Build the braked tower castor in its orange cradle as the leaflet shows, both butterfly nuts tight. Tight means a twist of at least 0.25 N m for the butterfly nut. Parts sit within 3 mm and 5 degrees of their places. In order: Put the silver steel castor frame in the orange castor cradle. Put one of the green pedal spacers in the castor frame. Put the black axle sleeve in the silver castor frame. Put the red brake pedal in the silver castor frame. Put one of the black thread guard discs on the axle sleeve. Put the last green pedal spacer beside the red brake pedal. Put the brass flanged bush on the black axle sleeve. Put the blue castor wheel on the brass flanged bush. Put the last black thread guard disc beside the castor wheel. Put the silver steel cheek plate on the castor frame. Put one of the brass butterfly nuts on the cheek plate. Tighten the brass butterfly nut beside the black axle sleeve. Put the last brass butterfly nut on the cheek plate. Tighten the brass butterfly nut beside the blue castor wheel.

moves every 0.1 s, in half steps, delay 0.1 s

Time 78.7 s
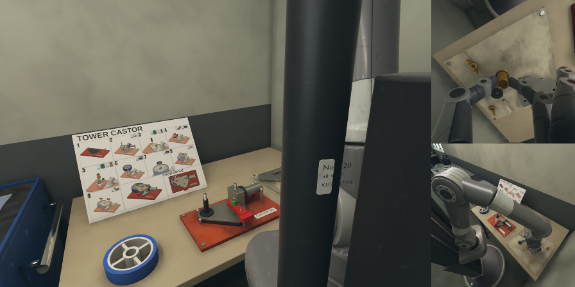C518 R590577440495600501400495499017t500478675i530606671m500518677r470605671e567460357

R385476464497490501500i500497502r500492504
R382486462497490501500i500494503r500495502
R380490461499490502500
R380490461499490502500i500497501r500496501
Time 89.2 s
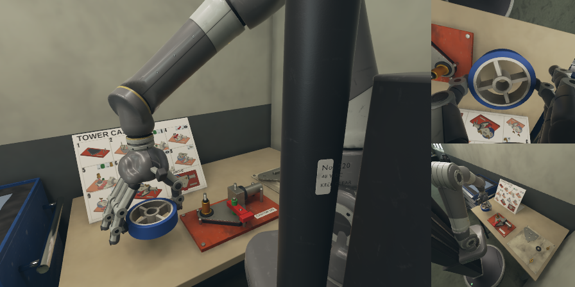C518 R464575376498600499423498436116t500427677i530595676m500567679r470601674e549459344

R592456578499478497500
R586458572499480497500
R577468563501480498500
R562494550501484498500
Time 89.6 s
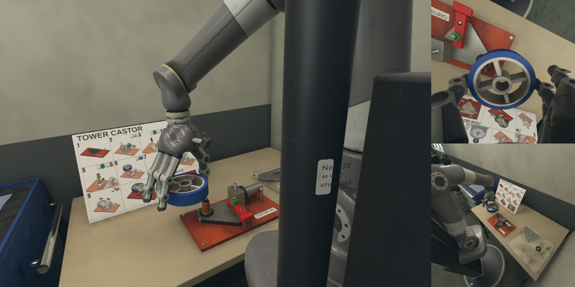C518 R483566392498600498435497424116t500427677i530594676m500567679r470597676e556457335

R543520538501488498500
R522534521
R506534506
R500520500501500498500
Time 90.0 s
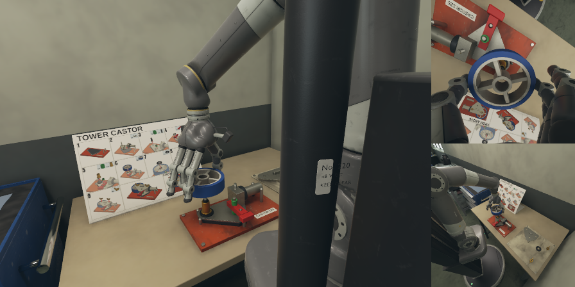C518 R491571398498600498441498419116t500427677i530594676m500567679r470597676e555458338

R500504500
hold
hold
R501502498
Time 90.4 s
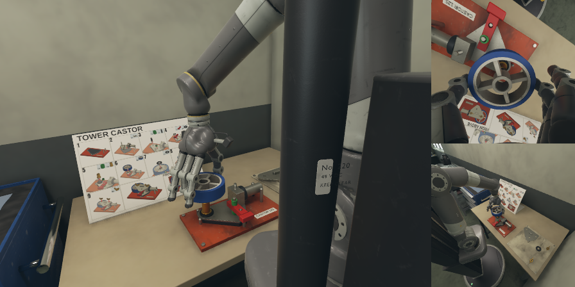C518 R491572398499600499441498419116t500427677i530594676m500567679r470597676e555458339

R502508496498500499500
R502516496
R500524500
R500528500
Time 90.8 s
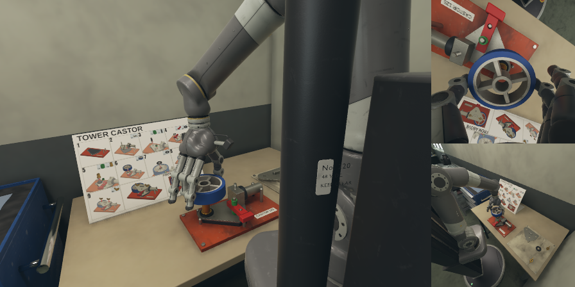C518 R491575398499600498441498419116t500427677i530594676m500567679r470597676e554458341

R500526500
R500520500
R500512500
R501508498
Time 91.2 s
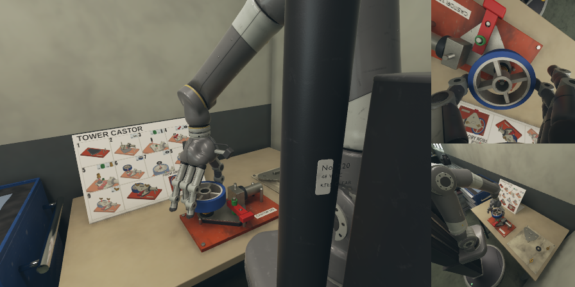C518 R491581398499600498441498419116t500427677i530594676m500567679r470597676e553458344

R501508498
hold
hold
hold
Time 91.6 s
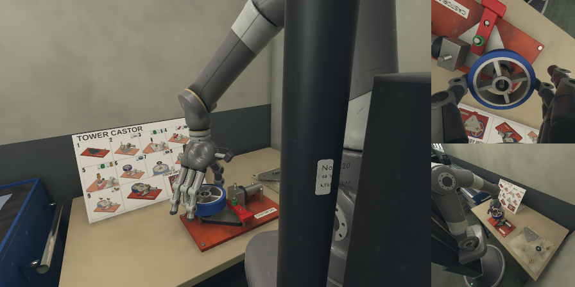C518 R491583398499600498441498419116t500427677i530594676m500567679r470597676e553458345

hold
R500510500
R500522500
R502526501
R502522501
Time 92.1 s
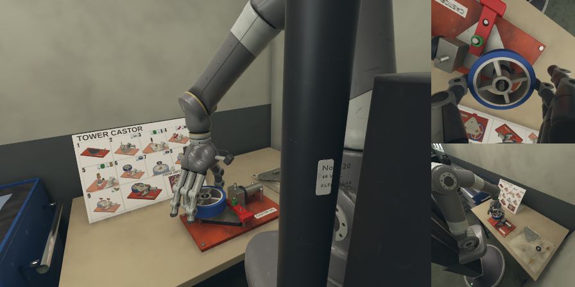C518 R491586398499600498441498419116t500427677i530594676m500567679r470597676e552459347

R501516498
R500512500
hold
hold
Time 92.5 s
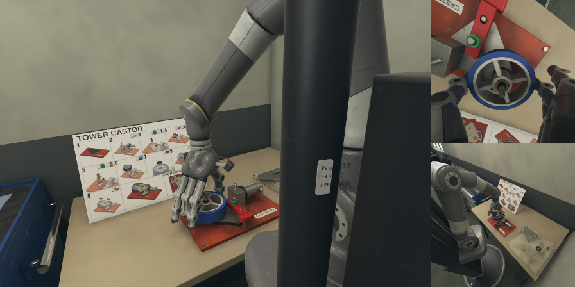C518 R491589398499600498441498419116t500427677i530594676m500567679r470597676e551459349

hold
R500502500t500513501m500480500
R500500500t500499500m500500501
Rt500498500m500501500
R500498500t500497500m500502500
R500494500t500497501m500503500
R500488500t500495500i500509496m500509500r500508496
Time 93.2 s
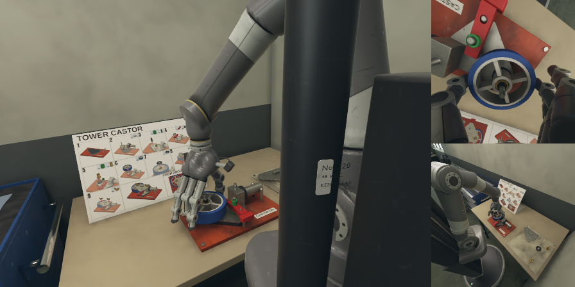C518 R491589398499600498441498419122t500424676i530594676m500570678r470597676e551459349

R500466500t500495500i500516491r500516490
R502444501500504500500t500497500i500517491r500516490
R512432507500524500500t500499499i500516490r500516489
R528432515500546500500t500501499i500517487m500497499r500515488
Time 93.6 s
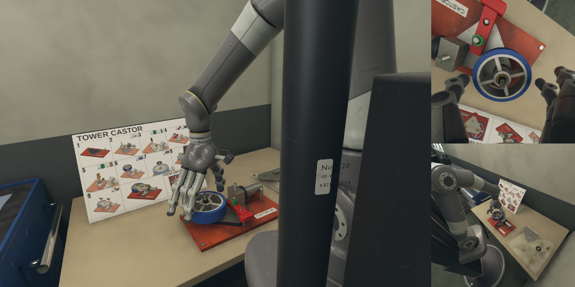C518 R491580398499600498438498422135t500419676i530610668m500578679r470611667e554458341

R546454528500564500500t500508500i500513490m500489500
R561480538498574499500t500508500r500507494
R569496545498576499500t500510500m500488500
R572504544499576497500t500508500m500489500
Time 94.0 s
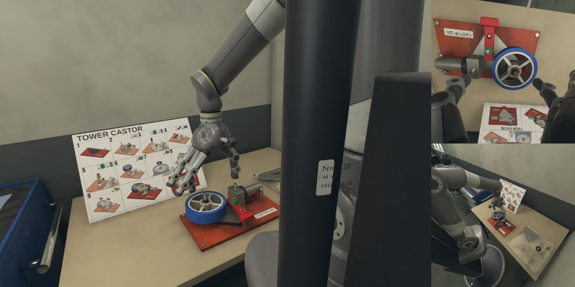C518 R502572405498600499408497461119t500426676i530625657m500568678r470624657e557457336

R571504541501576498500t500507500m500489500
R570506543501574498500t500506500m500489500
R570506543501574498500t500507500m500488500
R570504543501576498500t500509500m500488500
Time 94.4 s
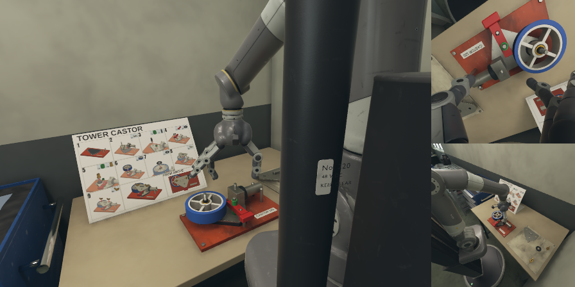C518 R518573415498600500402498519099t500433676i530625657m500555678r470625656e558457337

R570504543501576498500t500510500m500488500
R570506543500574500500t500510500m500488500
R570506543500574500500t500509500m500495500
R570504543501574498500t500509500m500495500
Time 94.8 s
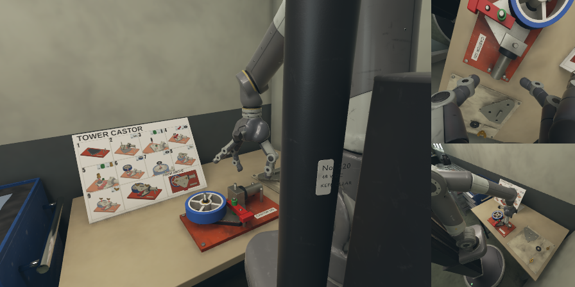C518 R534574424498600500429498571075t500443676i530625657m500541678r470625656e559458341

R568504542501574498500t500509500
R568504542501576498500t500511500
R570504543501576498500t500511500
R570504543500574500500t500505499i500499501m500490498r500498502
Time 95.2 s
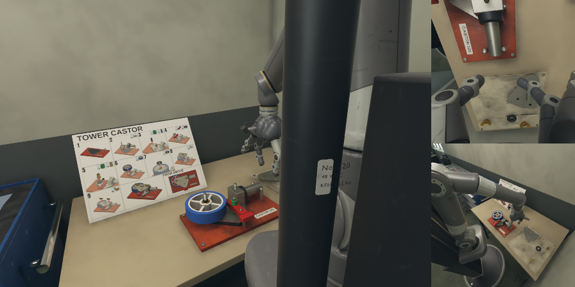C518 R549575434499600501481499598062t500453676i530625657m500538678r470625656e561458348

R570506543500574500500t500503500i500499500m500499500r500500501
R570506543500576500500t500505499m500494499r500499501
R570504543501576498500t500503500i500501499m500504501r500501500
R568504542501574498500
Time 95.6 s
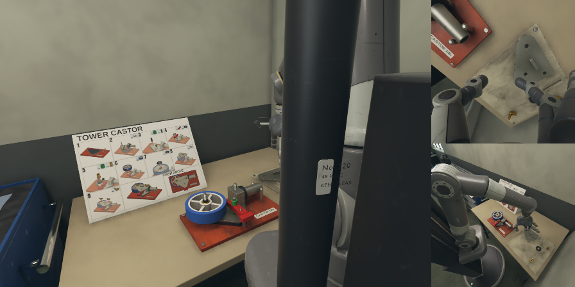C518 R565576443500600500539500592051t500459676i530623658m500534678r470624657e563460357

R568506542500574500500
R570506543500576500500m500502500
R569504545501576498500
R569504545501574498500
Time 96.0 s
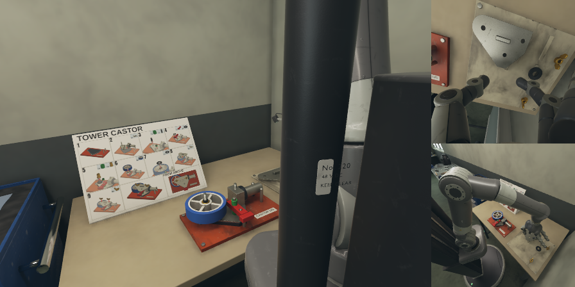C518 R580577453500600500584500555053t500460676i530625656m500537678r470624658e566464368

R570506543503574499500
R567510539502574501500e520520543
R555526533500568500500
R539542524501558498500
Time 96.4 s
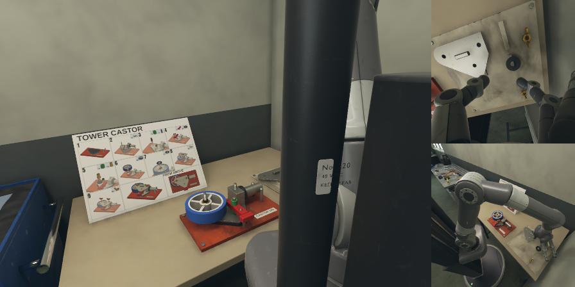C518 R595579462499600500600501500054t500460676i530625656m500537678r470623658e570469379

R517546514501534498500
R504538505
R500522500
hold
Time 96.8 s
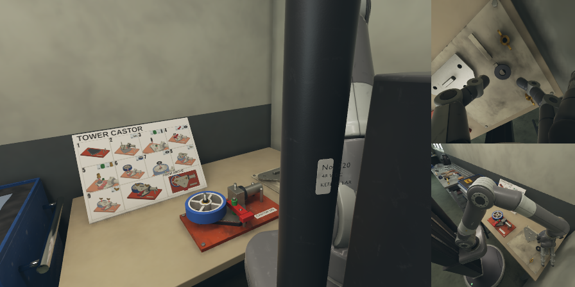C518 R599588465500600499598500479054t500460676i530625656m500537678r470623658e570472384

hold
hold
hold
R500516500
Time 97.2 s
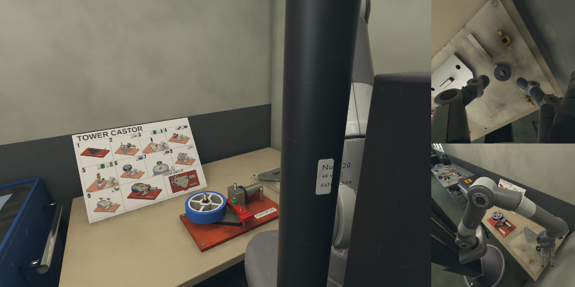C518 R599589465500600500598500480054t500460676i530625656m500537678r470623658e570471383

R500532500
R498538499
R498532499
R498524499
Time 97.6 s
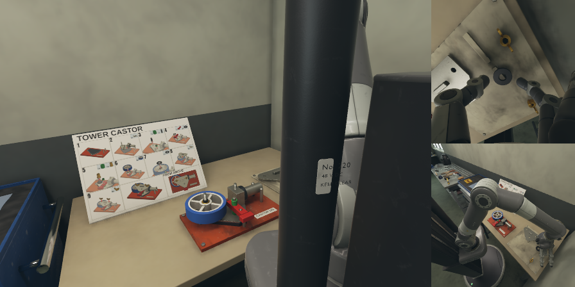C518 R599595465500600499598500480054t500460676i530625656m500537678r470623658e571473387

R500520500
hold
R501502498
hold
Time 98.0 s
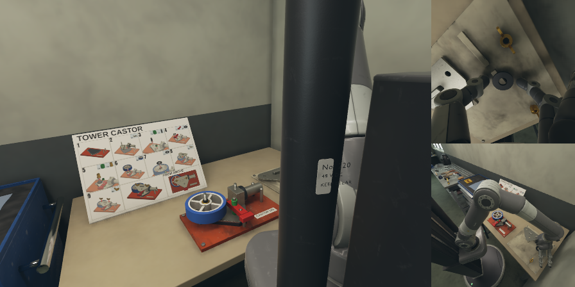C518 R599598465500600500598500480053t500460676i530625656m500537678r470623658e571474388

hold
Rt500505500m500495500
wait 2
Rt500505500m500495500
Rt500505500m500495500
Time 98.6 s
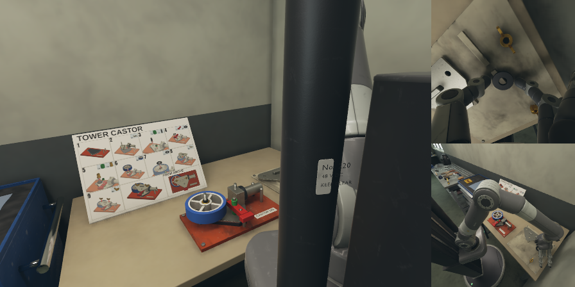C518 R599598465500600500598500480046t500464676i530625656m500533678r470623658e571474387

Rt500505500
Rt500502499i500499501m500497499
Rt500506498i500495504m500490497r500498501
Rt500510497i500493506m500484495r500494505
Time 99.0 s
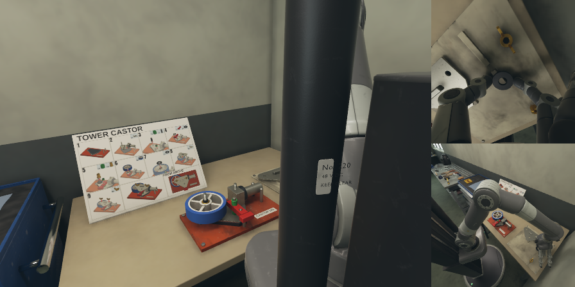C518 R599598465500600500598500480040t500466676i530625657m500530678r470623658e571474387

Rt500512497i500493506m500483495r500491507
R500492500i500492506r500493506
R500474500t500512497i500492506r500495504
R495452497500494500500i500492506r500497502
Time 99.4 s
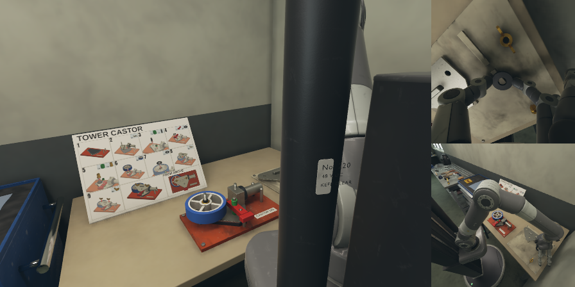C518 R599597465500600500598500480037t500467675i530616664m500528677r470611668e571473386

R488434493500482500500i500492505
R464436478500468500500i500492505r500498501
R432452458500454500500i500492505
R408470443500446500500i500492505
